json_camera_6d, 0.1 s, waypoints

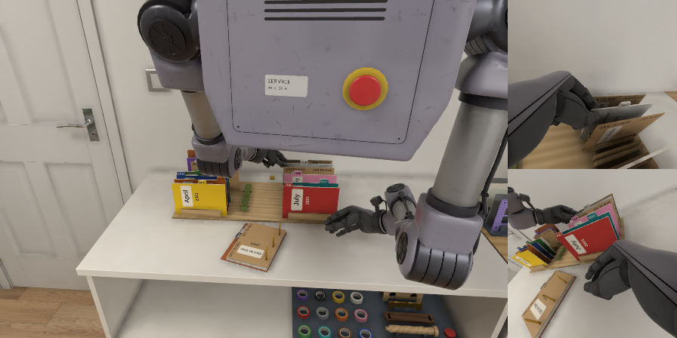R 221 166 992, -87 42 25, 12 -32 94, 4, tips 15 37 125, 21 57 125, 5 57 125, -12 57 122, -30 58 110. L 116 -15 1249, 77 59 23, -9 46 -88, 0, tips 15 -41 124, 21 -53 125, 5 -53 125, -11 -40 64, -27 -38 58. Base. Camera 690, -2 -89 -46
{"right": {"position": [0.221, 0.166, 0.992], "rotation": [-0.474, -0.848, -0.235, 0.115, -0.325, 0.939], "gripper": 0.004, "thumb": [0.015, 0.037, 0.125], "index": [0.021, 0.057, 0.125], "middle": [0.005, 0.057, 0.125], "ring": [-0.012, 0.057, 0.122], "little": [-0.030, 0.058, 0.110]}, "left": {"position": [0.116, -0.015, 1.249], "rotation": [0.629, -0.661, -0.409, -0.087, 0.463, -0.882], "gripper": 0.000, "thumb": [0.015, -0.041, 0.124], "index": [0.021, -0.053, 0.125], "middle": [0.005, -0.053, 0.125], "ring": [-0.011, -0.040, 0.064], "little": [-0.027, -0.038, 0.058]}, "base": [0.000, 0.000, 0.000]}

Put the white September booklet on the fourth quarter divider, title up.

{"right": {"position": [0.221, 0.166, 0.992], "rotation": [-0.474, -0.848, -0.236, 0.116, -0.325, 0.939], "gripper": 0.004, "thumb": [0.015, 0.037, 0.125], "index": [0.021, 0.057, 0.125], "middle": [0.005, 0.056, 0.125], "ring": [-0.012, 0.058, 0.122], "little": [-0.031, 0.058, 0.110]}, "left": {"position": [0.116, -0.021, 1.246], "rotation": [0.626, -0.666, -0.405, -0.084, 0.459, -0.884], "gripper": 0.001, "thumb": [0.020, -0.072, 0.106], "index": [0.020, -0.035, 0.117], "middle": [0.005, -0.035, 0.115], "ring": [-0.011, -0.040, 0.061], "little": [-0.027, -0.038, 0.055]}, "base": [0.001, 0.000, 0.001]}
